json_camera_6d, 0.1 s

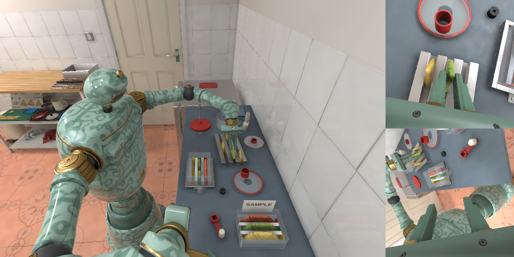R -21 234 498, 14 15 98, -11 98 -13, 46. L 215 100 1037, 7 99 11, -100 7 -3, 14. Base. Camera 790, -4 -80 -59
{"right": {"position": [-0.021, 0.234, 0.498], "rotation": [0.983, 0.092, -0.156, -0.113, 0.985, -0.132], "gripper": 0.046}, "left": {"position": [0.215, 0.100, 1.037], "rotation": [0.043, 0.108, -0.993, -0.997, 0.074, -0.035], "gripper": 0.014}, "base": [0.000, 0.000, 0.000]}

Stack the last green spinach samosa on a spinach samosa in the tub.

{"right": {"position": [-0.022, 0.234, 0.498], "rotation": [0.983, 0.091, -0.157, -0.112, 0.985, -0.132], "gripper": 0.046}, "left": {"position": [0.202, 0.068, 1.001], "rotation": [0.035, 0.171, -0.985, -0.997, 0.075, -0.023], "gripper": 0.011}, "base": [0.000, 0.000, 0.000]}
